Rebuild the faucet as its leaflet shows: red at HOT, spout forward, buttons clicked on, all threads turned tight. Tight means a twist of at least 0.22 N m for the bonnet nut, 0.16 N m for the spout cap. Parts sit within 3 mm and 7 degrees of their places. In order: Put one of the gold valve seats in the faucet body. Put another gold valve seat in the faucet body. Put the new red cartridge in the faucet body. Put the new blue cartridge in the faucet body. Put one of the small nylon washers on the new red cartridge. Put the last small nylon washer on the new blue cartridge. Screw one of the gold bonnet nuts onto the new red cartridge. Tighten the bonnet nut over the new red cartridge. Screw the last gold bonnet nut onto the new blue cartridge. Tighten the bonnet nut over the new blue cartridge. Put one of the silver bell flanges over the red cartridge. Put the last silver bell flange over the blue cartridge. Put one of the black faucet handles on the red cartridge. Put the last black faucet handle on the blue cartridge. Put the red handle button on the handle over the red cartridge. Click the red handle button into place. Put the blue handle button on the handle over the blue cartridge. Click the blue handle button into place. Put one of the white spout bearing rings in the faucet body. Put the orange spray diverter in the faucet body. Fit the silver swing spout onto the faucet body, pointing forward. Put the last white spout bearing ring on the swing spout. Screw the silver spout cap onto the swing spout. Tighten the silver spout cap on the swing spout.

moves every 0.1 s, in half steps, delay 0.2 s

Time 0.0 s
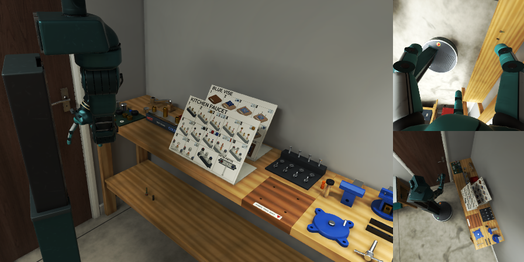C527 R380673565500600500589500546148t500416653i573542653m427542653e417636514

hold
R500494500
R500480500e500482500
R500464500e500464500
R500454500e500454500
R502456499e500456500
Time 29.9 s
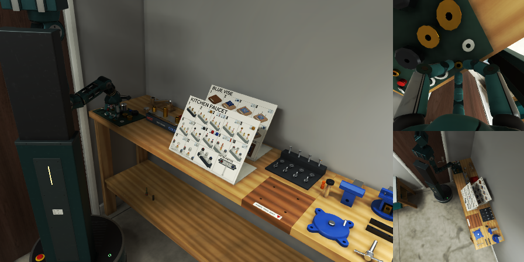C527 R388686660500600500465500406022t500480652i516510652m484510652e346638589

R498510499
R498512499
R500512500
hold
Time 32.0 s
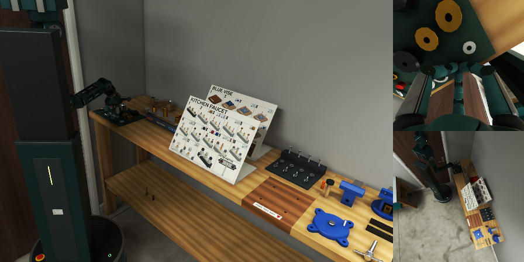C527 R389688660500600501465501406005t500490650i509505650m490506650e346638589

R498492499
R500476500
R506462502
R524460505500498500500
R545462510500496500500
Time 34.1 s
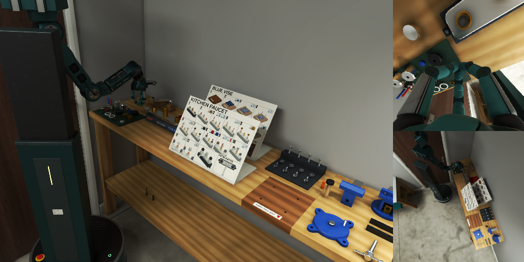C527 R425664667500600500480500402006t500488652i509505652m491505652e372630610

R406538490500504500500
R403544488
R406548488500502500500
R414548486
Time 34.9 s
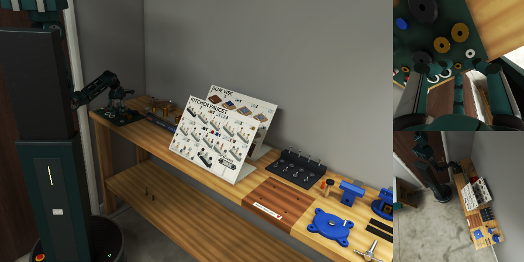C527 R391680663501600500476500403029t500477652i520511652m480511653e348638593

R497512500
R502506501
hold
R500502500
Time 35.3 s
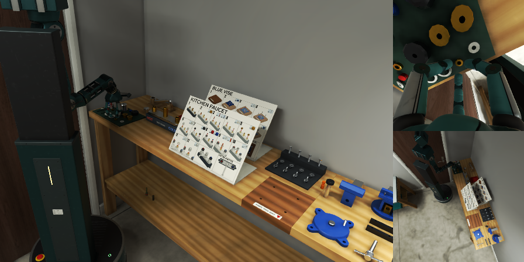C527 R388684663500600500476500403029t500477652i520511652m480511653e348638592

hold
hold
hold
R503510500
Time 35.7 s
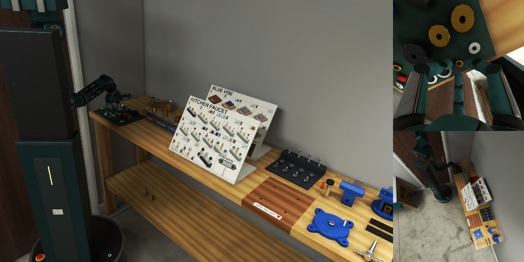C527 R389684663500600500476500403029t500477652i520511652m480511653e348638592

R504522498
R502524497
R501518498502500501500
R500510500
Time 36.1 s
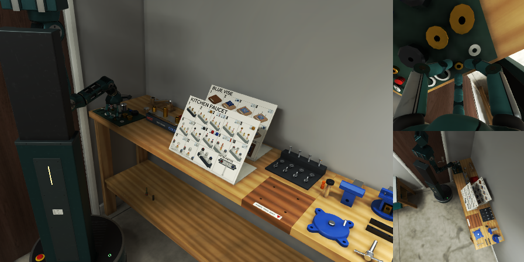C527 R389688662500600500476500403029t500477652i520511652m480511653e347638592

hold
hold
Rt500505500i496498500m504498500
hold
hold
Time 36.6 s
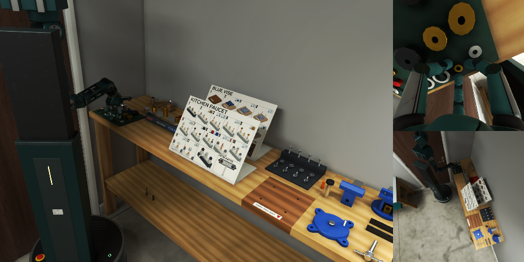C527 R389689662500600500476500403029t500477652i520511652m480511652e347638591

Rt500505500i496498500m504498500
Ri496498500m504498500
Rt500504500m504498500
Rt500505500i496498500m504498500
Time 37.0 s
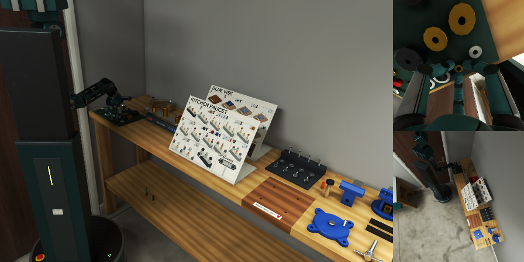C527 R389689662500600501476500403018t500484652i515509652m485509652e347638591

Rt500505498i494496497m506496497
Rt500511494i486492492m514492492
Rt500515491i480488487m520489487
hold
Rt500510494i483490489m515491490
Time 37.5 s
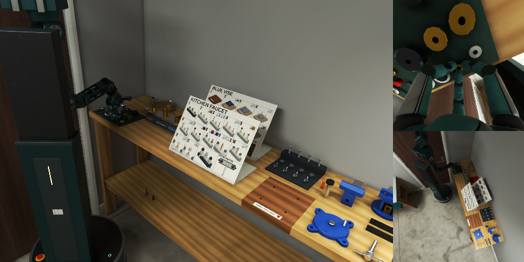C527 R389689662500600501476500403012t500487652i513508652m487507652e347638591

Rt500507496i488493492m512493492
Rt500508496i487492492m513492492
Rt500509495i486492491m514492491
R498504499t500510495i485491490m515491490
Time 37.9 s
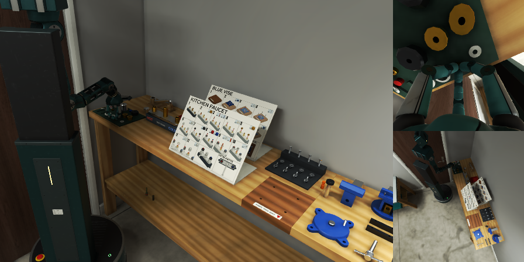C527 R389688662500600501476501403005t500491650i510506650m490506650e347638591

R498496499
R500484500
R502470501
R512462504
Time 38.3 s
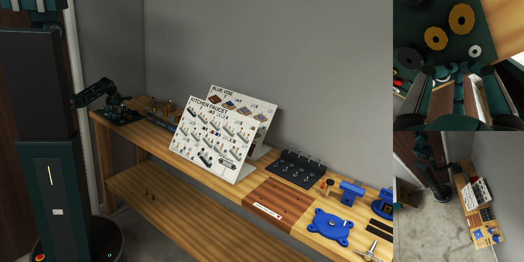C527 R389687662500600500476500403005t500490650i510506650m491505650e347638592

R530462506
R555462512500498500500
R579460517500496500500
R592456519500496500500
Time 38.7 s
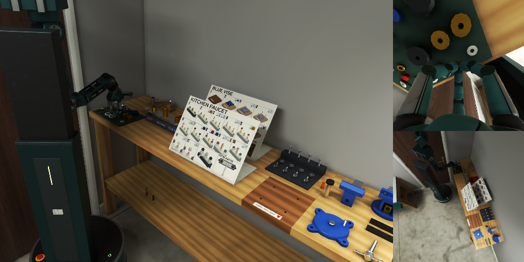C527 R393680663500600500476500403005t500490650i510506650m491505650e352637596

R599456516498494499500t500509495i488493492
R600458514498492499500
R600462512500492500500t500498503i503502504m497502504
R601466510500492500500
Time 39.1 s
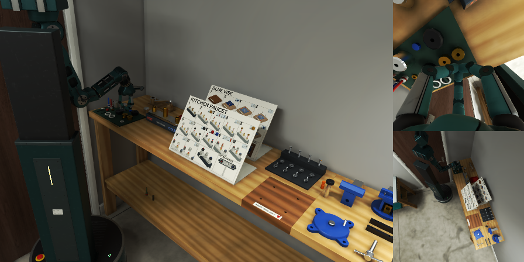C527 R413671667500600500480500402000t500493649i506504648m494503648e366633607

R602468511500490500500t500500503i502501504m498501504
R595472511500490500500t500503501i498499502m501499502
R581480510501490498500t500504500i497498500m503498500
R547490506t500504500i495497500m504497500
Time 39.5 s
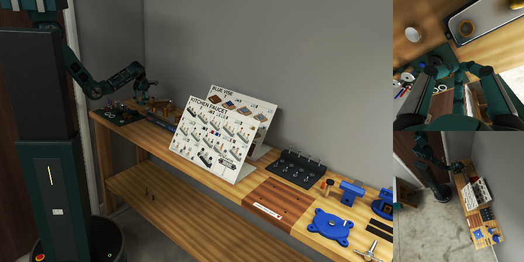C527 R434664669499600500487500401003t500491652i509505652m491505652e383623615

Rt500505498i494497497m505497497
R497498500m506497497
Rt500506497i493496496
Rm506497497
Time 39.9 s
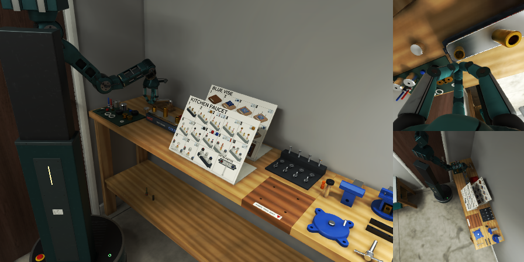C527 R443662670500600500490500400000t500493653i507504653m493504653e388620617

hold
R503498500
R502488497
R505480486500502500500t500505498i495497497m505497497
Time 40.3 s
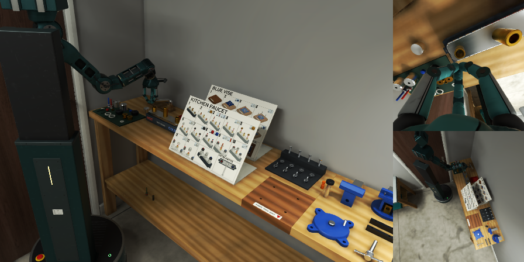C527 R443661670500600500490500400000t500493653i507504653m493504653e388620617

R512476469500508500500t500499498i500500498m500500498
R521478449500512500500t500490499i508504499m493504499
R531478431500516500500t500486499i511507499m489506500
R537480421499520502500
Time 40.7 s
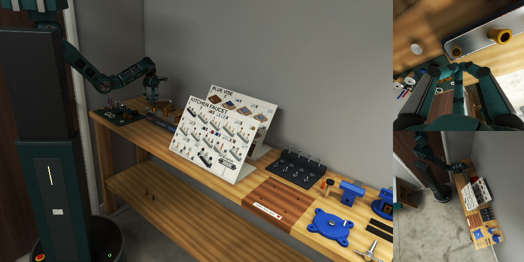C527 R445657666500600500487500401001t500492653i508504653m492504652e389620614

R536484425499520502500
R529490435500516500500
R520494455500512500500
R512496472
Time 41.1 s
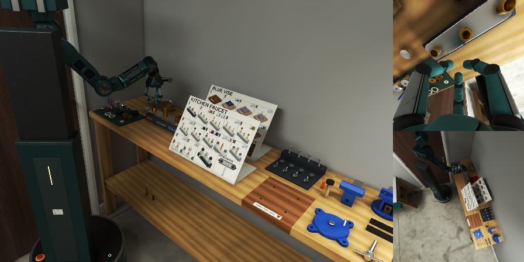C527 R452654651500600501474500404025t500479652i518510652m482510652e392621607

R505498489498502499500
hold
hold
hold
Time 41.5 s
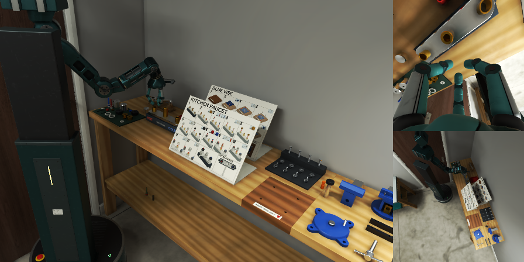C527 R454653645500600500470500405026t500479652i519511652m482510653e392621606

B500500501
B500500508
B500500520
B500500534
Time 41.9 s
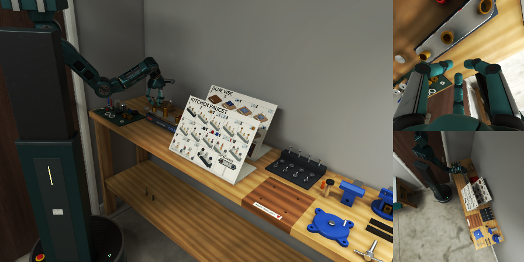C527 R454653646500600500470500405026t500479652i519511652m482510653e392621606

B500500545
R498498503 B500500555
B500500564
B500500571
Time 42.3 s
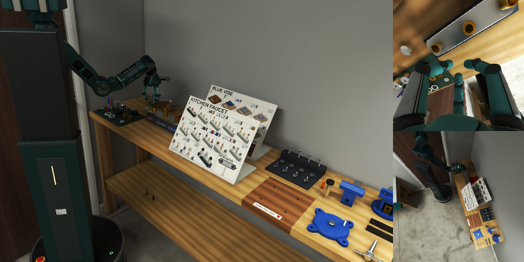C527 R443653659500600500482500402026t500479652i519511652m482510653e387621612

B500500576
R497500500 B500500579
B500500579
B500500577
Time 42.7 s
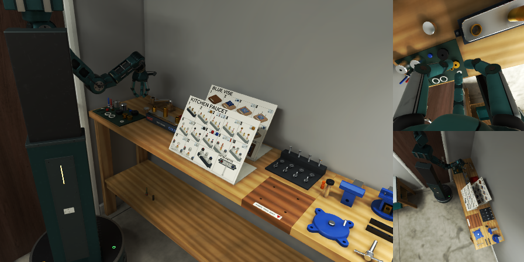C527 R420653678500600500504500400026t500479652i519511652m482510653e376621619

R500500500 B501500574
B501500569
B500500561
R502500499 B500500552
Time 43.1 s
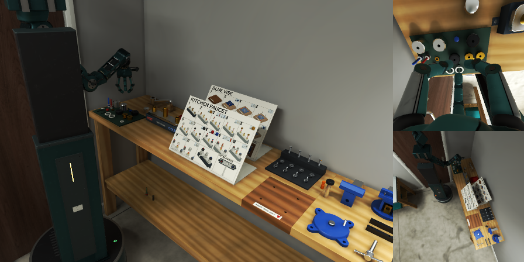C527 R394653692500600500526500403026t500479652i519511652m482510653e363621625

B500500540
B500500528
R502500499 B500500516
R504500499 B497500506
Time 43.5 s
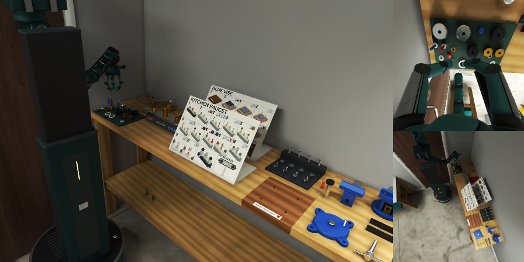C527 R378653697500600500538500407026t500479652i519511652m482510653e356621627

B487500500
B471500499
B456500498
B447500498
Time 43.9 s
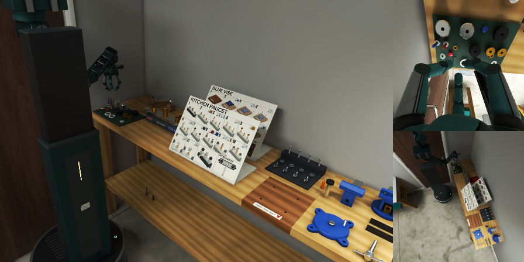C527 R380654694501600500539499408026t500479652i519511652m482510653e359621623

B444500498
B447500499
B456500500
B470500500
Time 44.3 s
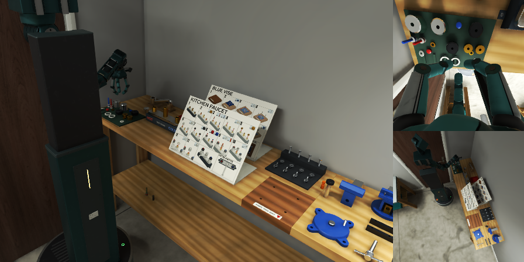C527 R398653676500600501539501408026t500479652i519511652m482510653e376621607

B486500500
hold
hold
hold
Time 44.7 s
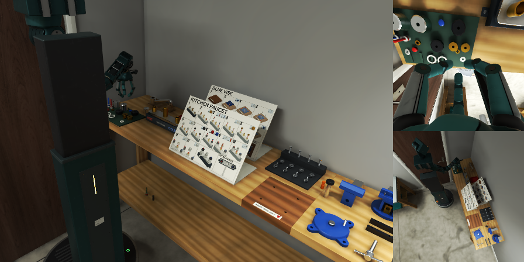C527 R404653671500600500538501408026t500479652i519511652m482510653e382621601

hold
hold
R503494497 B500500500
R500494498500498500500t500502501i498499501m501499500
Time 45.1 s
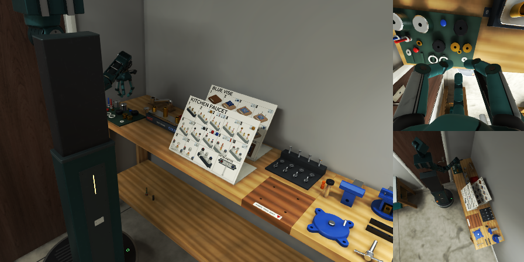C527 R403653671500600500539500408026t500479652i519511652m482510653e381621601

R496506499500488500500t500503499i496498499m505497498
R496522499500476500500t500501500i499499500m501499500
R497536497500468500500
R498544492500466500500
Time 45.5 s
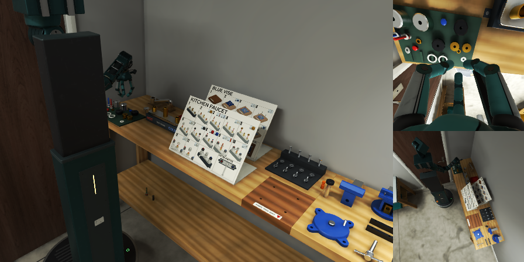C527 R402655671500600500546500411020t500481652i516509652m485509652e382621601

R498550492500464500500
R499552494500464500500
R497552495500464500500
R497550495500462500500
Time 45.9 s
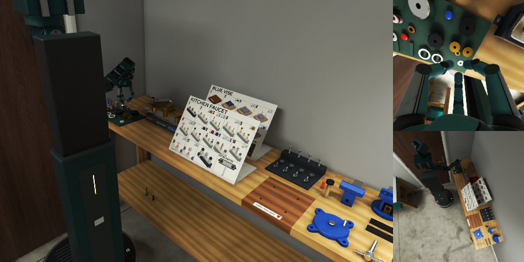C527 R402665670500600500568500426022t500480652i517510652m483510652e382621600

R497548495500462500500
R497546495500464502500
R499544494500472500500
R499540496500478500500
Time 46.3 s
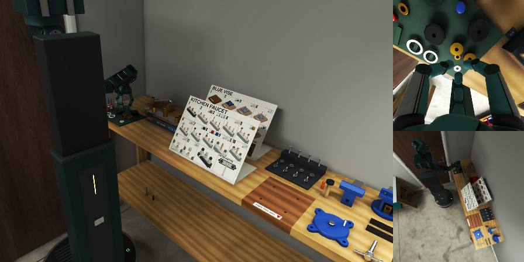C527 R401675669500600500585500447022t500480652i517510652m483510652e384619602

R500538498500488500500
R500532500
R500520498
hold
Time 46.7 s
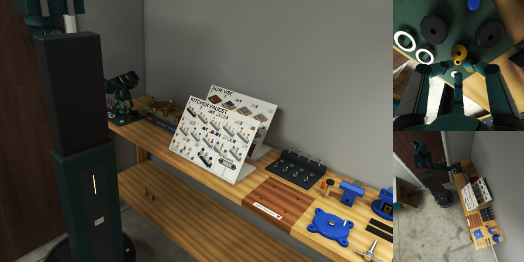C527 R401683668500600500590500456022t500480652i517510652m483510652e385618604

hold
hold
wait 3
R500500500
hold
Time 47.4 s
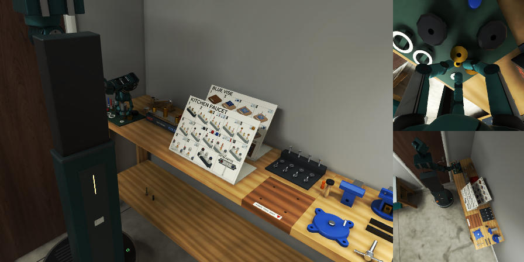C527 R401684668500600500590500456022t500480652i517510652m483510652e385618603

R500494500
R500482502
R501474504500502500500t500495500i505503500m495503500
R502474510500510500500t500489500i510506500m490506500
R501482512500518500500t500484500i514508500m486508500
R501490512500528500500t500482500i516509500m484509500
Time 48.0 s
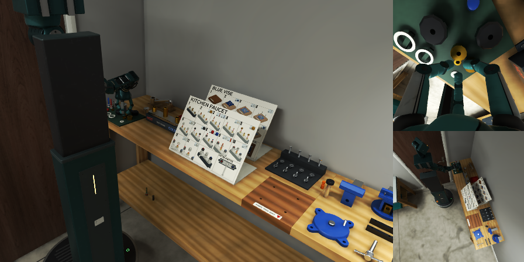C527 R401680669500600500589500455027t500478652i519511652m481511652e385618604

R502494510500532500500t500484500i514508500m485508500
R502496508500534500500t500490500
R502498508500534500500
R502498510500534498500
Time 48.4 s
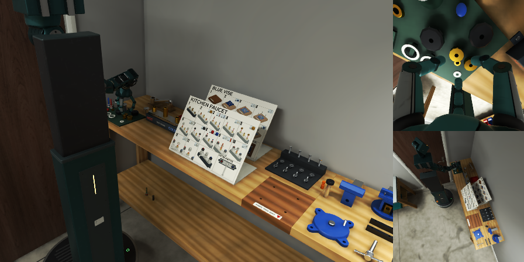C527 R402678671500600500578500438067t500457652i536521652m464521653e383619602

R503500512500534498500
R503500512502534500500
R503500512502534500500
R503500512500534500500
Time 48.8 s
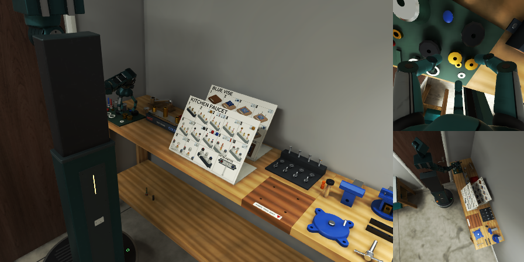C527 R403678673500600499560500420073t500455652i539522652m461523652e382621601

R502502510500534500500
R502502508500534500500
R502504508500532500500
R502506510502530500500
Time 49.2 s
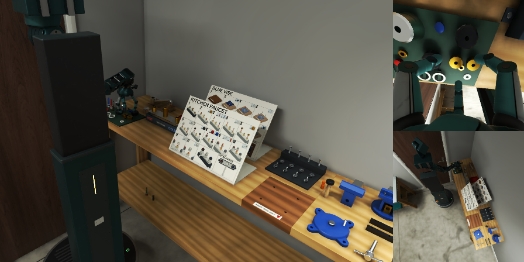C527 R403678675500600500538500408074t500455652i539522652m461523652e380622600

R502512510501522498500
R502520508500510498500
R501520506
R499512502500500500500
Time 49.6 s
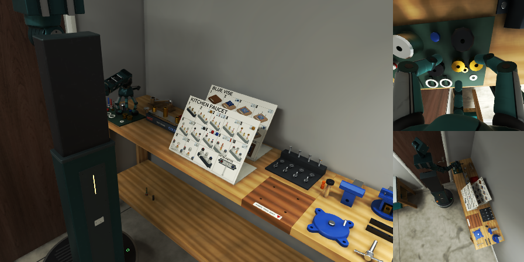C527 R404680677500600500520500402074t500455652i539522652m461523652e379622601

hold
hold
hold
hold
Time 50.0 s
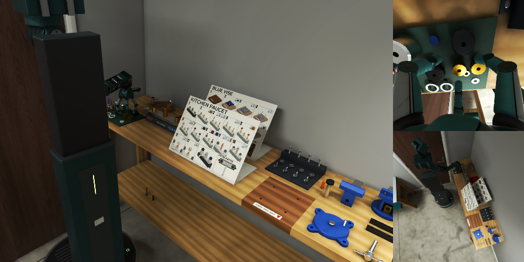C527 R404682678500600500520500402074t500455652i539522652m461523652e379622601

hold
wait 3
R504492499501500498500
R505488497505500495500
R511490493513498486500
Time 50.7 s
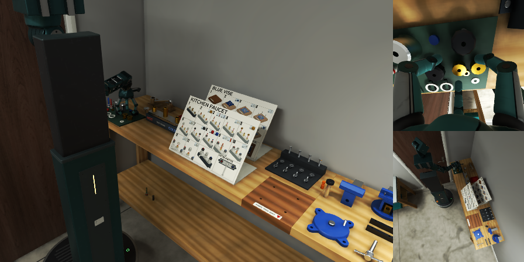C527 R404682678500600500520500402074t500455652i539522652m461523652e379622601

R516496490519496479500
R517500487521496478500
R514500488518498481500
R509500494510498489500
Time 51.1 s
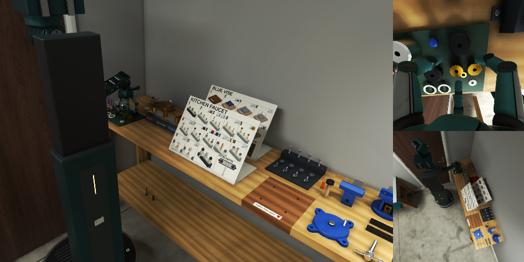C527 R407681677511599510522507403074t500455652i539522652m461523652e375628593

hold
R500510502
R500520502
R500522500
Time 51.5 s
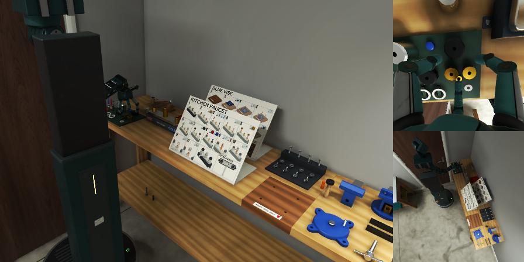C527 R408681676518597517524512404074t500455652i539522652m461523652e374629590

R500516500
hold
hold
R500506500
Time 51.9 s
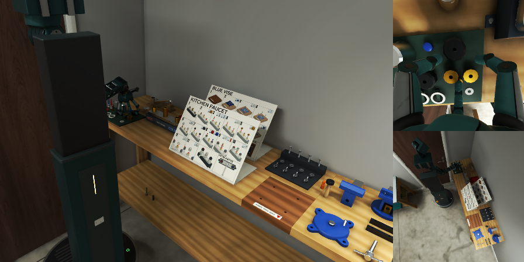C527 R408684676517597516524512404072t500455652i539522652m462522652e374629590

Rm497502501
hold
R498504499
R496502499m496502501
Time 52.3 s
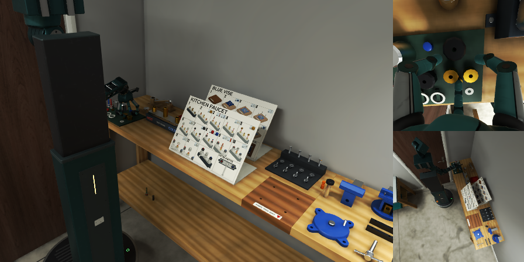C527 R408684676517597516524512404072t500455652i539522652m462522652e374629590

R489502499
R483502496m496503501
R478502495
R476502496m496502501
